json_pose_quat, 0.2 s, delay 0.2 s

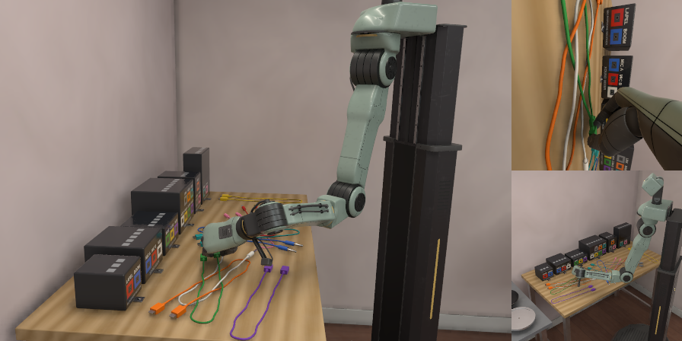R 576 20 31, -14 -78 -61, 98 -18 0, 4, tips 19 41 149, 21 75 151, 8 52 78, -13 50 70. Base. Camera 862 1182 525, -32 -93 -20, -95 32 1
{"arm": {"position": [0.576, 0.020, 0.031], "rotation": [0.284, 0.689, 0.575, -0.337], "gripper": 0.004, "thumb": [0.019, 0.041, 0.149], "index": [0.021, 0.075, 0.151], "middle": [0.008, 0.052, 0.078], "ring": [-0.013, 0.050, 0.070]}, "base": [0.000, 0.000, 0.000]}

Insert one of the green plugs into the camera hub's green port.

{"arm": {"position": [0.576, 0.020, 0.053], "rotation": [0.284, 0.690, 0.575, -0.337], "gripper": 0.000, "thumb": [0.020, 0.049, 0.147], "index": [0.022, 0.065, 0.148], "middle": [0.008, 0.053, 0.077], "ring": [-0.013, 0.050, 0.068]}}
